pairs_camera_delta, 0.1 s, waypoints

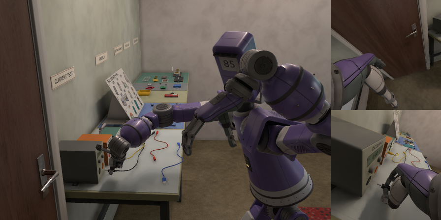R -244 287 1458, -27 91 31, 9 -30 95, 2, tips 18 34 106, 19 57 108, 7 45 64, -10 43 57. L 108 85 780, 2 96 29, 98 -7 17, 96, tips 15 12 123, 21 -106 124, 4 -106 125, -13 -107 122. Base. Camera 1667, -2 -96 -29

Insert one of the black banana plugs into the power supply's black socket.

R: position x=-13 y=+1 z=+1 rotation rx=-0.3 ry=+2.0 rz=-0.3 grip=-1 thumb thumb_x=+0 thumb_y=+3 thumb_z=-1 index index_x=+1 index_y=-5 index_z=-2 middle middle_x=+0 middle_y=+0 middle_z=+0 ring ring_x=+0 ring_y=+0 ring_z=+0 | L: position x=+0 y=+0 z=+0 rotation rx=+0.0 ry=+0.0 rz=+0.0 | base forward=+1 left=+0 turn_left=+0.0
